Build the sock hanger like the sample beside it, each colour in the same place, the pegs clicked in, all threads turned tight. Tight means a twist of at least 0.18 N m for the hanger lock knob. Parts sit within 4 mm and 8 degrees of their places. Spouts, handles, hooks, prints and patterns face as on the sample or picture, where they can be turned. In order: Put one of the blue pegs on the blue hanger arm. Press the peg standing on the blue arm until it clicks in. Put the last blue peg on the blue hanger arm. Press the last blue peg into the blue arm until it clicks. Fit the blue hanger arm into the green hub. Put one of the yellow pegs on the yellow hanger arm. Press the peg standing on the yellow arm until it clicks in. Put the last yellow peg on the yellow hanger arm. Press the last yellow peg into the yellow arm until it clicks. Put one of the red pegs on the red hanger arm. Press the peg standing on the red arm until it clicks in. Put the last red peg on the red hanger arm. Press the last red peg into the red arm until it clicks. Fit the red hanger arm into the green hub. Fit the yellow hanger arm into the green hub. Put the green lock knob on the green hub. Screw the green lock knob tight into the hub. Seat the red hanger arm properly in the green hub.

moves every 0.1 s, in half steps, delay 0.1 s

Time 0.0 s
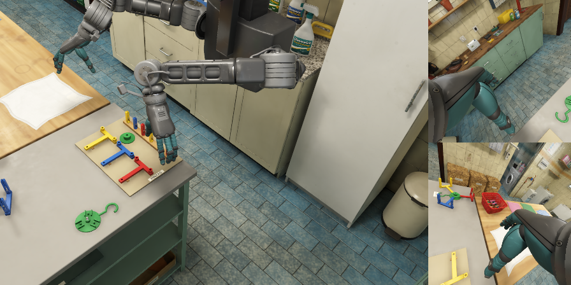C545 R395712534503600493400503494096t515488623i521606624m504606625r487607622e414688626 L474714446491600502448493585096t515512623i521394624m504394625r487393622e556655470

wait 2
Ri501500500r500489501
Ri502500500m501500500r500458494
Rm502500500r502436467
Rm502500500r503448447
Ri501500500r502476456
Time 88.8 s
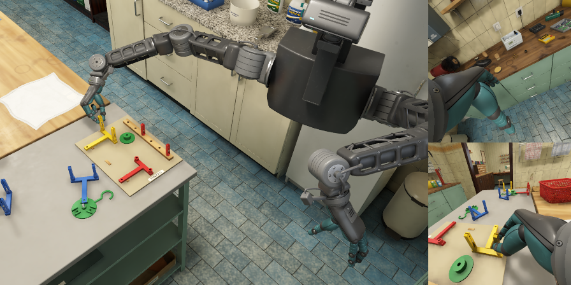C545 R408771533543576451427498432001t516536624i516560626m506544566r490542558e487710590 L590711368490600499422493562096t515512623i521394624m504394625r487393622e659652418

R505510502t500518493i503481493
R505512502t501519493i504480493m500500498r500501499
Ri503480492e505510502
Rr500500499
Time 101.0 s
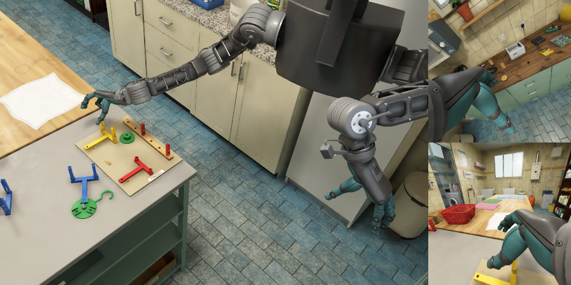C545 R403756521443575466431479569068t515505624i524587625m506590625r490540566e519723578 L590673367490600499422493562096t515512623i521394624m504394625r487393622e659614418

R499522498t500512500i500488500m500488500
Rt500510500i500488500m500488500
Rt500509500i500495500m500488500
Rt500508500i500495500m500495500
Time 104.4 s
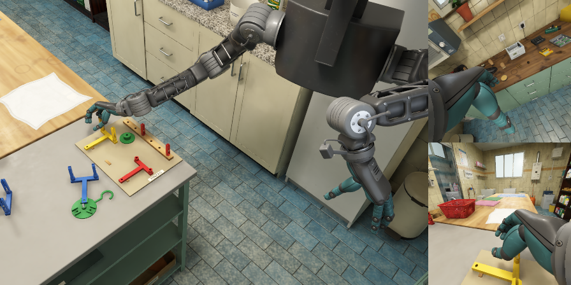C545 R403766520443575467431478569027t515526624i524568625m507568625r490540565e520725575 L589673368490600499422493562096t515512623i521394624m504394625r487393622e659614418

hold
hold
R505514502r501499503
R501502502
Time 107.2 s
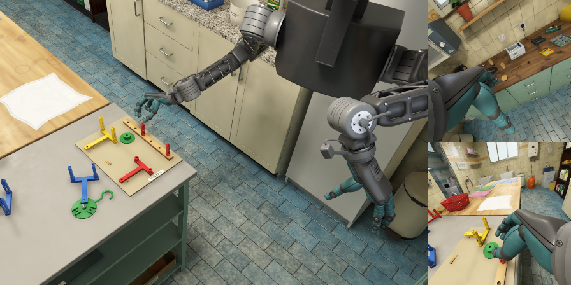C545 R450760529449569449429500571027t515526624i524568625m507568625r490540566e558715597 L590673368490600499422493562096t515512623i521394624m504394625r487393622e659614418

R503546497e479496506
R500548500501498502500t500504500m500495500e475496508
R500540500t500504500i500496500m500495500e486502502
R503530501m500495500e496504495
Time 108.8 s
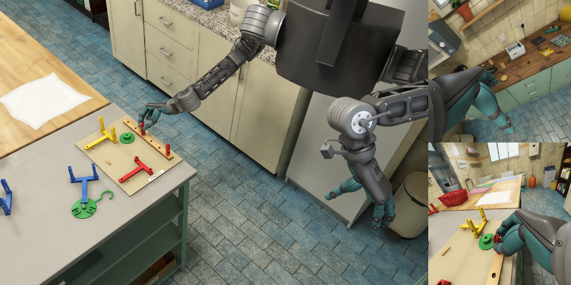C545 R450772528449569449429500570005t516536624i523556625m506555625r490540563e555715597 L590673368490600499422493562096t515512623i521394624m504394625r487393622e659614418

Rr500500497
R500498500r500500497
R500488500
R498478496r500501497
R498474484
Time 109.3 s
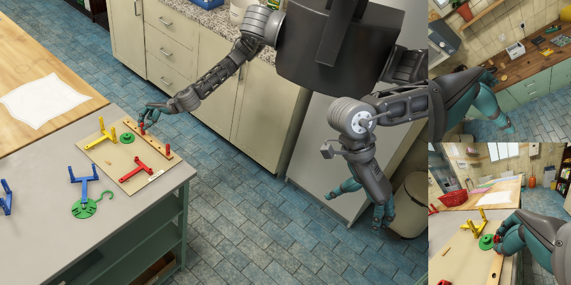C545 R450771528449569449429500570005t516536624i523556625m506554625r490540559e555715598 L590673367490600499422493562096t515512623i521394624m504394625r487393622e659614418

R498476468
R496480443r500501499e474524478
R496482420e463536463
R494482405e460544449
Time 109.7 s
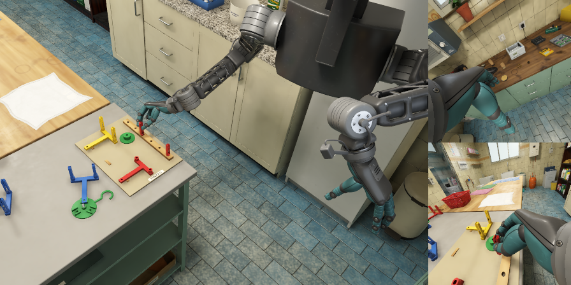C545 R450766522449569449429500570005t516536624i523556625m506554625r490542557e552717596 L590673368490600499422493562096t515512623i521394624m504394625r487393622e659614418

R495484403e461546440
R496488411e465542441
R494492422500498500500e471534445
R496502448e482522460
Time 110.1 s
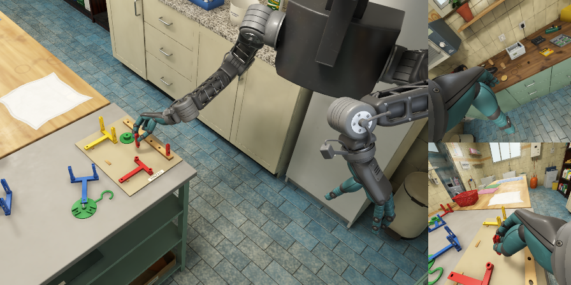C545 R449763502449569449429500571005t516536624i523556625m506554625r490542556e544727584 L590673367490600499422493562096t515512623i521394624m504394625r487393622e659614418

R499510472e491512478
R503510490e496504491
hold
hold
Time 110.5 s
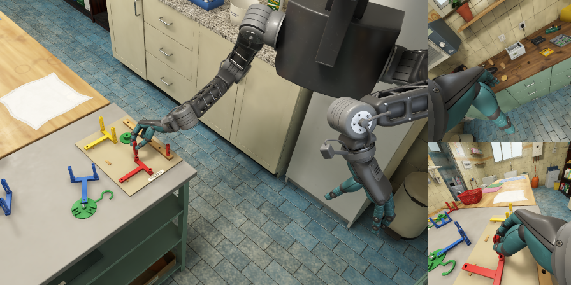C545 R448764494449569449429500570005t516536624i523556625m506554625r490542556e541730578 L590673368490600499422493562096t515512623i521394624m504394625r487393622e659614418

hold
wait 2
R499502498503498503500
R501504497508496503500
R503506497510496504500
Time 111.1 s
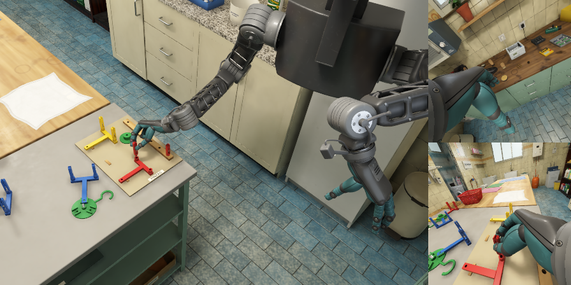C545 R448764494449570449428497569005t516536624i523556625m506554625r490542556e540730578 L590673368490600499422493562096t515512623i521394624m504394625r487393622e659614418

R503508497510496504500
R503506497506496504500
hold
hold
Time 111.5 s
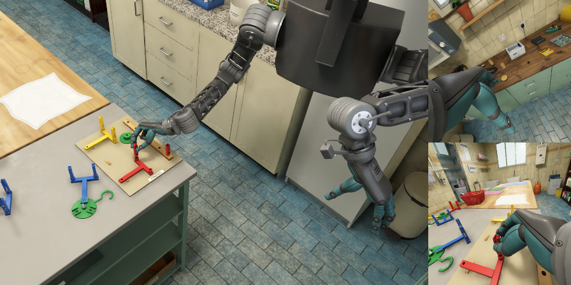C545 R449765494448571452426492567005t516536624i523556625m506554625r490542556e540730578 L590673367490600499422493562096t515512623i521394624m504394625r487393622e659614418

hold
R499502503
R499506503
R501508502
R502508499
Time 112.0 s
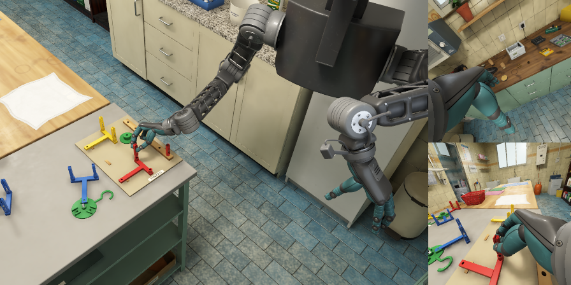C545 R449766494448571452426491567005t516536624i523556625m506554625r490542556e540730578 L590673368490600499422493562096t515512623i521394624m504394625r487393622e659614418

R502512499
R502516499
R503514501
hold
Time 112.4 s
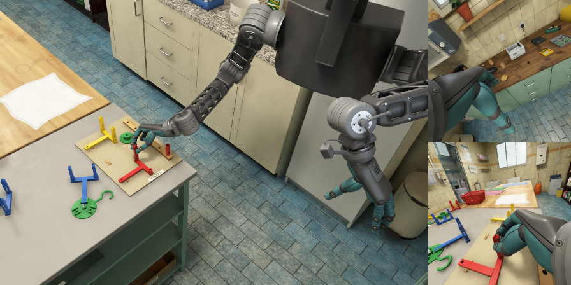C545 R449768494448570452426491567005t516536624i523556625m507554625r490542556e541730577 L590673367490600499422493562096t515512623i521394624m504394625r487393622e659614418

hold
hold
R504512500
R504514500t500521492r500501499
R504514500
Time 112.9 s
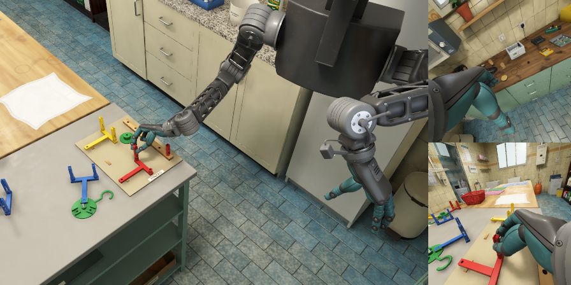C545 R449768494448570452426491567005t517536624i523557625m507554625r490542556e541730577 L590673368490600499422493562096t515512623i521394624m504394625r487393622e659614418

hold
hold
R503506501t499511496i499495498m499494497
R501500502t500499500i500499500m500499500
R498500501t500498500i500502500m500502500
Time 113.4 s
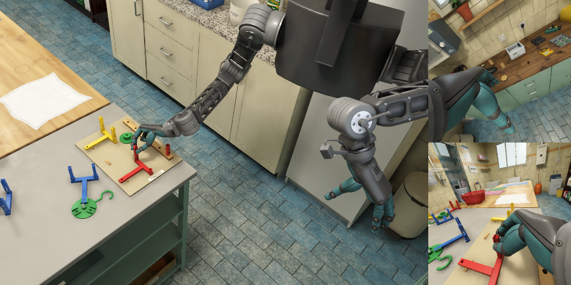C545 R449768494448570452426491567005t517536624i523557625m506554625r490543555e541730577 L590673368490600499422493562096t515512623i521394624m504394625r487393622e659614418

R498500501t500496500i500504500m500504500
R500498500t500491500i500511500m500514500r500499503
R499496498502502499500t499490500r500499505
R494484491504502500500t499495500i500506500m500509500r500499506e484500493
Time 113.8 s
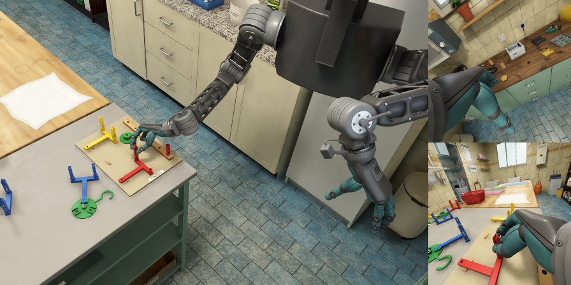C545 R449768494448571452426491567020t516529624i523564625m506563625r490542557e541730577 L590673368490600499422493562096t515512623i521394624m504394625r487393622e659614418

R488474481510500503500m500502500r500499505
R480474467514500503500r500499505
R478482455515502505500r500499504
R481488454512502504500r500499503
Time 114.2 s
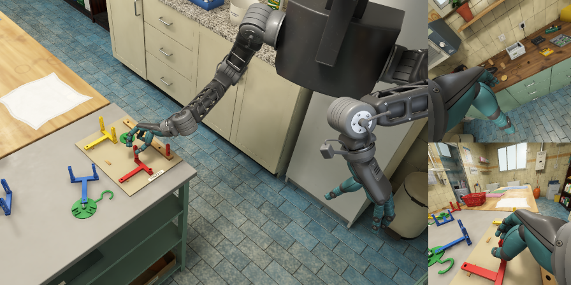C545 R446764491447573457427486567027t516526624i523567625m506568625r490541563e536731573 L590673368490600499422493562096t515512623i521394624m504394625r487393622e659614418

R487496462512500502500
R492504480
R497510493
R502514499e496500502
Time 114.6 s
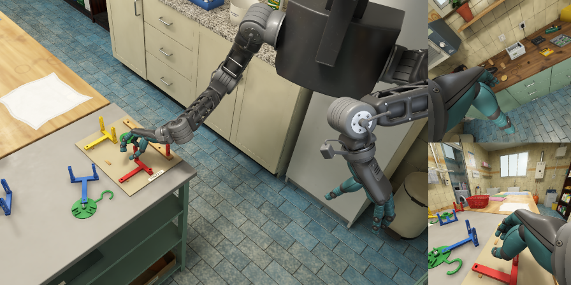C545 R443763483445575464428479566027t516526624i523567625m506568625r490540566e532734564 L590673367490600499422493562096t515512623i521394624m504394625r487393622e659614418

R503518501
R503518501
R507524501500500500500r500500501
R512530502r500500502
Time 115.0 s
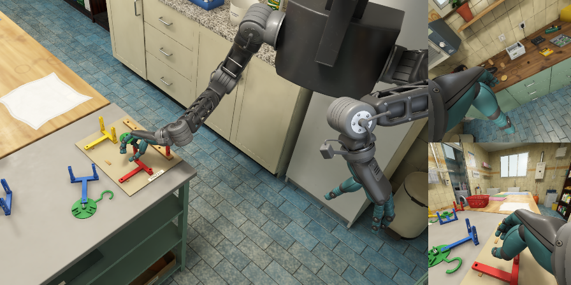C545 R443765483445575464428479566027t516526624i523567625m506568625r490540565e531734564 L590673367490600499422493562096t515512623i521394624m504394625r487393622e659614418

R512532502
R510532503r500500503
R507524501
hold
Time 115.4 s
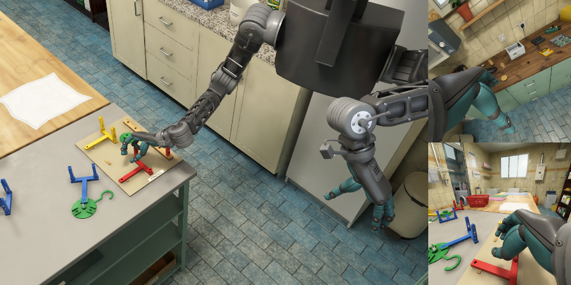C545 R443766483445576465428478566027t516526624i523567625m506568625r490540565e532734564 L590673367490600499422493562096t515512623i521394624m504394625r487393622e659614418

Rr501500503
R505522502
R503512503r501499504
R501502502
R499496503
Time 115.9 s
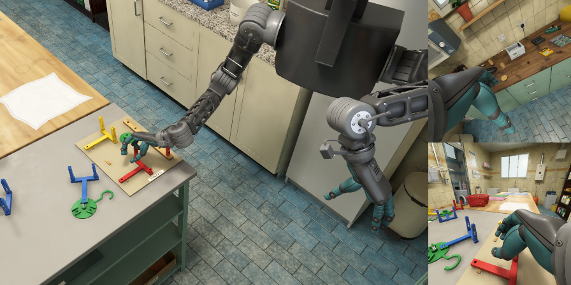C545 R444766483445576465428478566027t516526624i523567625m506568625r490540566e532735564 L590673367490600499422493562096t515512623i521394624m504394625r487393622e659614418

R497490503
R496478502
R501468502r499501498e495494509
R517468510496500500500e506494519
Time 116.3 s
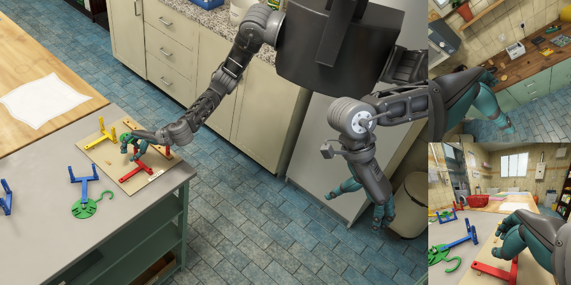C545 R443764484445575464428479566027t516526624i523567625m506568625r491539569e532734564 L590673368490600499422493562096t515512623i521394624m504394625r487393622e659614418

R537474522492502497500e524492531
R555486534490502496500r500500499e543490543
R566494540488502496500e556486553
R575502547485502495500e565480560
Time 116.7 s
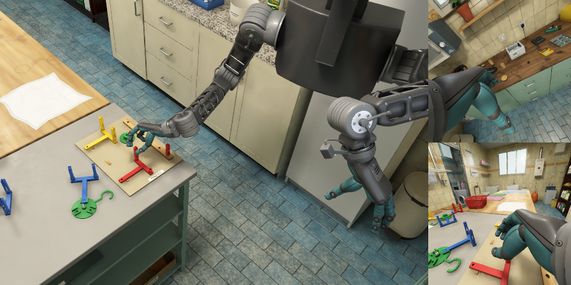C545 R450758488446574460428484567027t516526624i523567625m506568625r490540567e536733571 L590673367490600499422493562096t515512623i521394624m504394625r487393622e659614418

R580506549485504495500e565470564
R581508551485504495500e551458572
R578510548485502495500e538450573
R561508538488502498500e533460554
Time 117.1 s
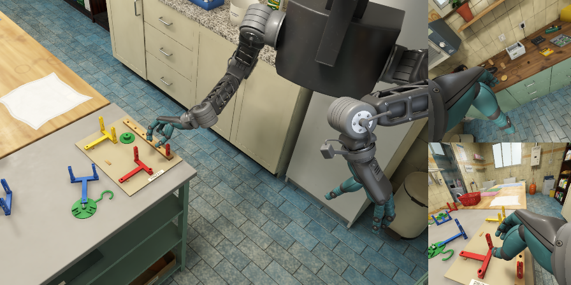C545 R467759498448572453429494570027t516526624i523567625m506568625r490540566e549726585 L590673367490600499422493562096t515512623i521394624m504394625r487393622e659614418

R542506524493502499500e528474532
R522502511
R506502504499500498500
hold
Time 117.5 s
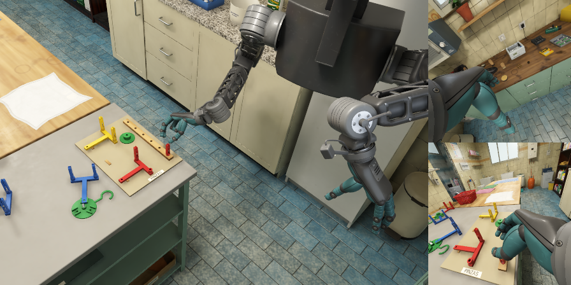C545 R477760503449570450430500571027t516526624i523567625m506568625r490540566e555720593 L590673367490600499422493562096t515512623i521394624m504394625r487393622e659614418

hold
hold
hold
R499514498
R501530497t499504500i500496500m500495500
